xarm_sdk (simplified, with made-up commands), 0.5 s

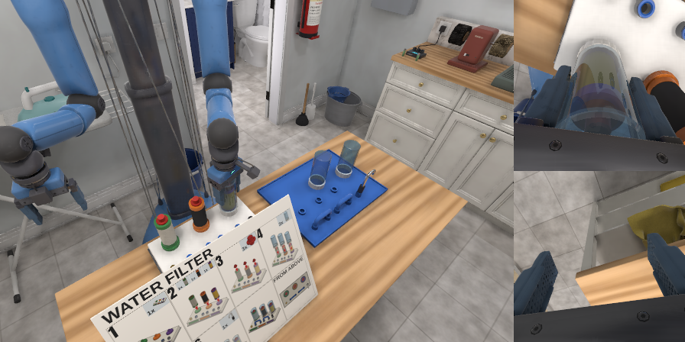R 352 -343 148, 0 0 -100, 0 100 0, 94. L 466 80 111, 0 0 -100, 40 -92 0, 57. Base. Camera 973 -104 727, -63 35 -70, 47 88 2
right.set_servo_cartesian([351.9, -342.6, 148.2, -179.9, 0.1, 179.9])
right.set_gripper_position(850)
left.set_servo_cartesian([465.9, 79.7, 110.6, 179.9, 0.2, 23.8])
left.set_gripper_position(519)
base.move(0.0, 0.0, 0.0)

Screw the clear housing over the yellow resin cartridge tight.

right.set_servo_cartesian([351.4, -343.2, 148.1, -179.9, 0.1, 179.9])
left.set_servo_cartesian([464.7, 77.7, 110.2, 179.9, 0.2, -7.7])
left.set_gripper_position(654)
base.move(-0.1, 0.0, 0.0)
